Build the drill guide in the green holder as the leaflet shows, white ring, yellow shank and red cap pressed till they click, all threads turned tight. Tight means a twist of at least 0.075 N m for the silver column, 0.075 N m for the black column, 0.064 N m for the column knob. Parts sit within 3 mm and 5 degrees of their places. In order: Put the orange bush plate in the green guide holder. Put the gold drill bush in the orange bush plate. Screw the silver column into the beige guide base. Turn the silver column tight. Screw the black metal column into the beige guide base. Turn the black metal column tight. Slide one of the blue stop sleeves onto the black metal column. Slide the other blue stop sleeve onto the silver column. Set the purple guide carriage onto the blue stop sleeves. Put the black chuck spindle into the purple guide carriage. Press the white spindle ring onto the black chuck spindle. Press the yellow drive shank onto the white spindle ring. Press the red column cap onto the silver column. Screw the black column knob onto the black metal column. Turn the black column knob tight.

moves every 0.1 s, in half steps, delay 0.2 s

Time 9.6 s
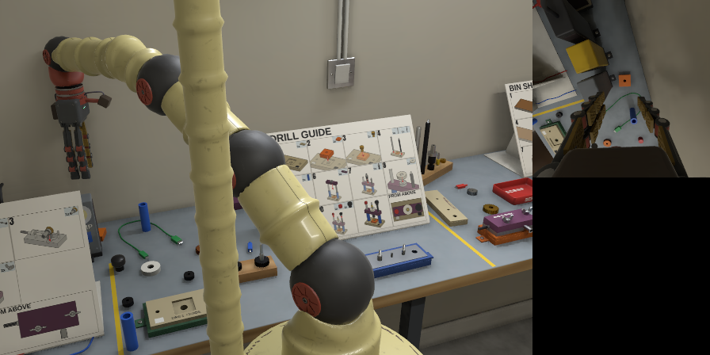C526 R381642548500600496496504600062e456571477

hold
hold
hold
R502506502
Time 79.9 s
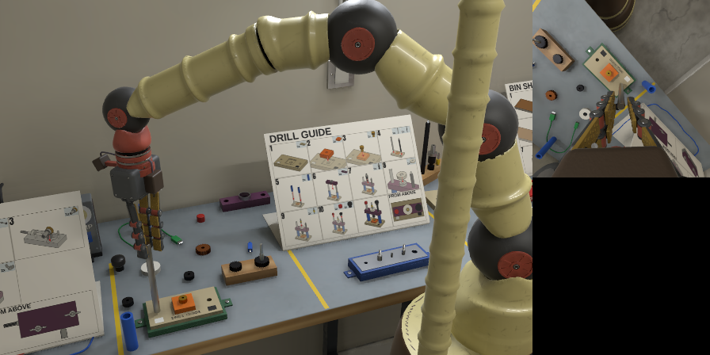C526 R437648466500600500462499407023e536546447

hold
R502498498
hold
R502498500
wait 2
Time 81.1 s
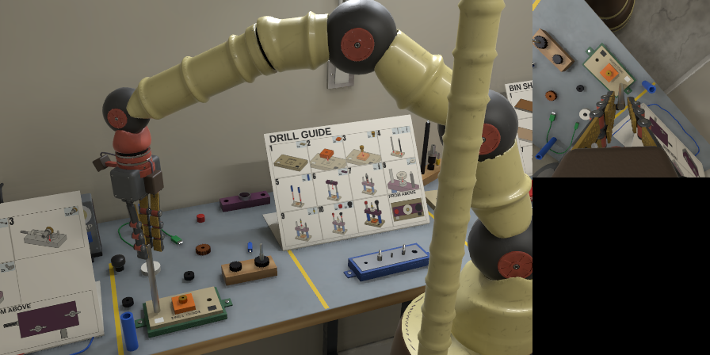C526 R437649466500600499462499408023e535546447

hold
hold
hold
hold
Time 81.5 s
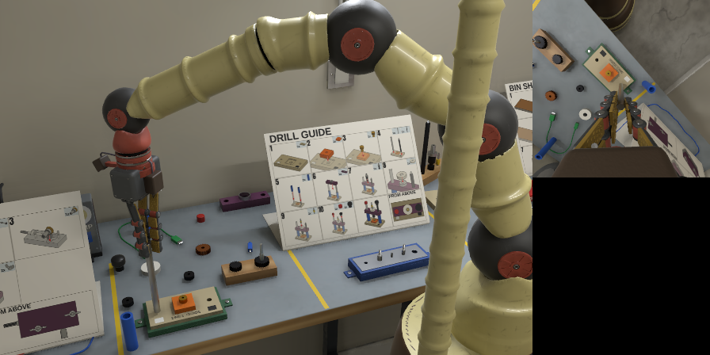C526 R437649466500600499462499408012e535546447

R502496500500506500500
R502496500500546500500
R502496500500590500500
R502496498502610500500
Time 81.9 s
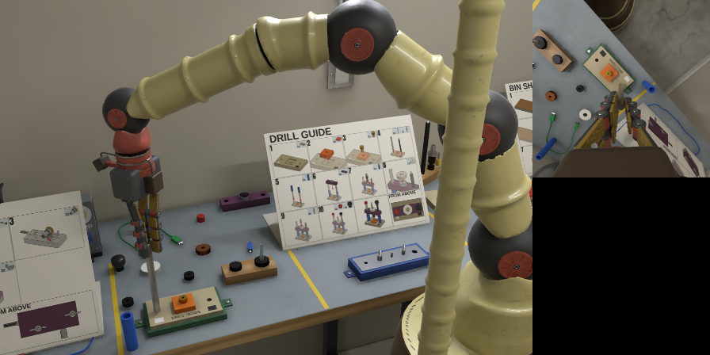C526 R437649466500600499460499408012e535546447

R502496500502612500500
R502496500500612500500
R502496500500614500500
R504496500500614500500
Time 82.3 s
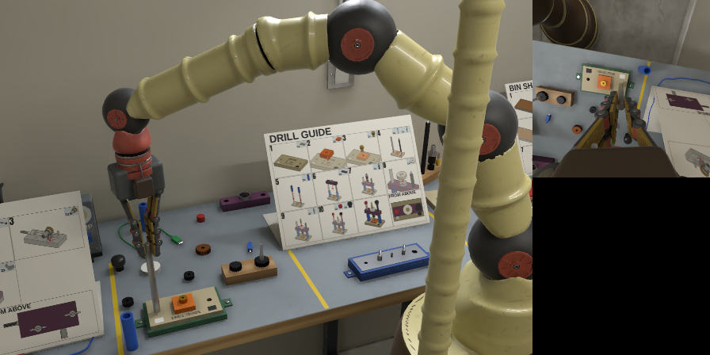C526 R437649466500600500409499458011e535546447

R504496500500614500500
R504496500500614498500
R504496500500614498500
R504496498500614500500
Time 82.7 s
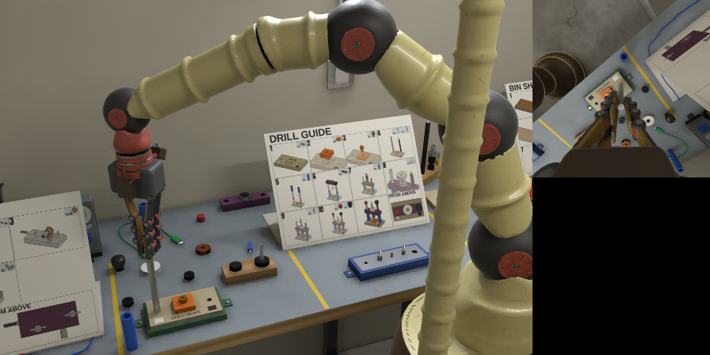C526 R436649467499600500408500540011e536546447

R504496498500614500500
R504496498500614500500
R504496500498614500500
R504496500498614500500
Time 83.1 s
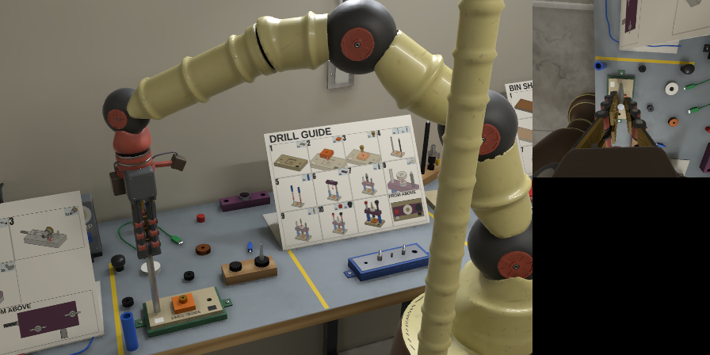C526 R437649467500600500469500595011e535546447

R504496498498614500500
R504496498500612500500
R504496498500612500500
R504494498498614500500
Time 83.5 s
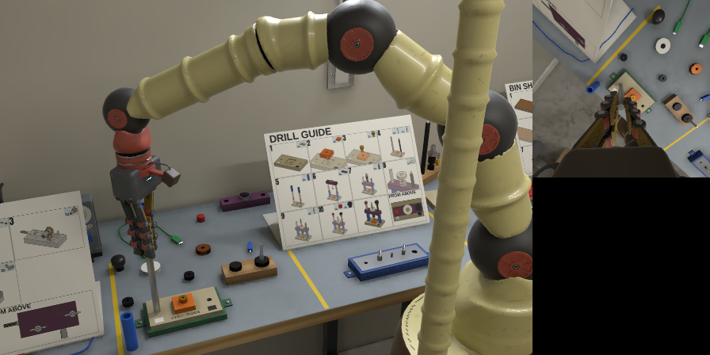C526 R437649467500600500550500586011e535546447

R504494498498614500500
R502494498500614500500
R502494498500614500500
R502494498500614500500
